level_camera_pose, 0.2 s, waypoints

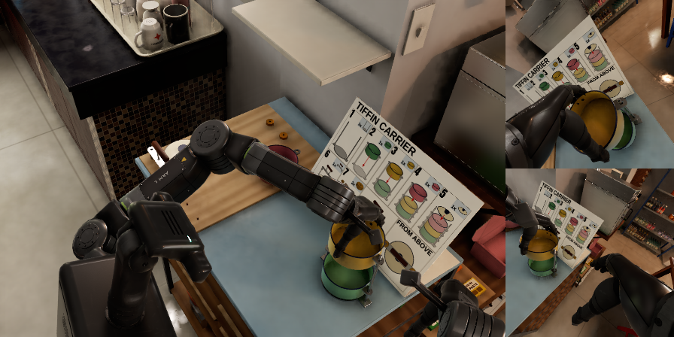R 320 832 433, -22 96 20, 66 0 75, 96, tips 15 -12 123, 21 106 124, 4 106 125, -13 107 122, -28 104 102. L 241 909 650, 0 100 -1, -77 0 -63, 96, tips 16 19 120, 22 -111 120, 4 -109 125, -12 -105 122, -28 -104 102. Base. Camera 1088, 1 73 69, 100 -1 0
R580708358478596520566500575096t500500500i500500500m500500500r500500500l500500500 L560727413500600499423500437096t500500500i500500500m500500500r500500500l500500500 B500500500

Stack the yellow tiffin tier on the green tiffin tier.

R580708358478596519566500575096 L560728412t496481504i497520505m502519502r501507502
